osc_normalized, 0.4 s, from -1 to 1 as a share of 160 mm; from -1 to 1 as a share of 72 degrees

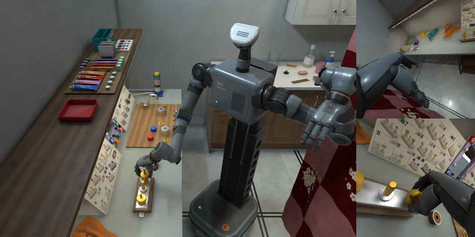R 563 -192 83, 1 1 -100, 41 -91 0, 40, tips 16 18 124, 26 75 125, 6 75 125, -14 42 56. L 266 441 545, 0 0 -100, -100 0 0, 96, tips 17 13 122, 29 -106 123, 6 -107 125, -18 -107 121. Base. Camera 1124 594 1158, -58 -56 -60, -69 72 0

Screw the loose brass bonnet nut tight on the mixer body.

[-0.003, 0.001, 0.000, 0.000, -0.002, 0.389, -0.01, -0.001, -0.031, 0.000, 0.001, 0.032, 0.001, 0.000, 0.032, -0.003, 0.000, 0.000, 0.000, 0.000, 0.000, 0.000, 0.000, 0.000, 0.000, -1.00, 0.000, 0.000, 0.000, 0.000, 0.000, 0.000, 0.000, 0.000, 0.000, 0.000, 0.000, 0.000, 0.000, 0.000, 0.000]
